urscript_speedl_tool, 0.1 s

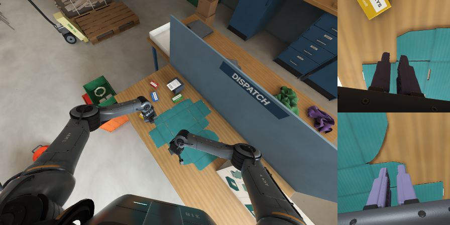R 46 886 48, 0 100 0, -85 0 -53, 16. L -135 886 270, 0 100 0, 93 0 37, 16. Base. Head 10 69. Camera 1764, 0 93 36, 100 0 0

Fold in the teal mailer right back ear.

speedl(in_tool([0.000, 0.000, 0.000, 0.00, 0.00, 0.00]), a=5) # right
rq_move(213) # right
speedl(in_tool([0.000, 0.000, 0.000, 0.00, 0.00, 0.00]), a=5) # left
rq_move(212) # left
set_base([0.068, 0.029, -0.59])
set_head([0.00, 0.00])
